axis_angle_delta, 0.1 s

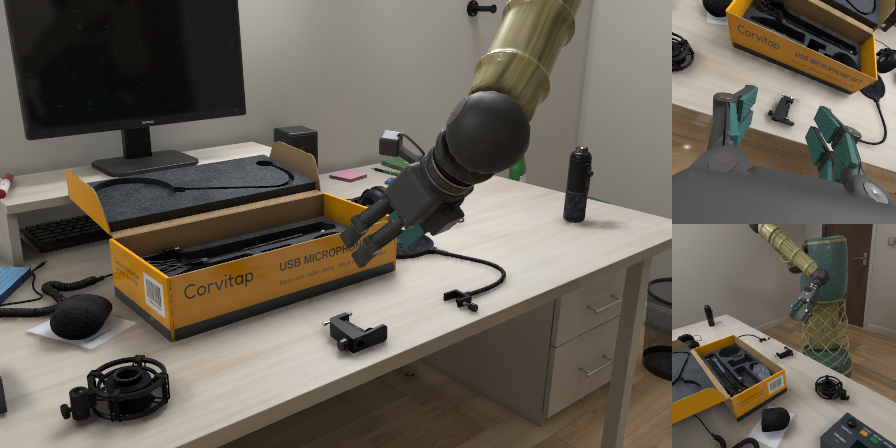R 803 -184 194, 50 -51 -70, -67 -74 6, 75. Camera 768 669 496, 10 -94 -32, -99 -11 0

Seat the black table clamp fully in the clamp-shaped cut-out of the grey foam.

position: 2.3 -3.5 -2.5; rotation: 0.69 0.18 -0.70 5.0; gripper: 7.1
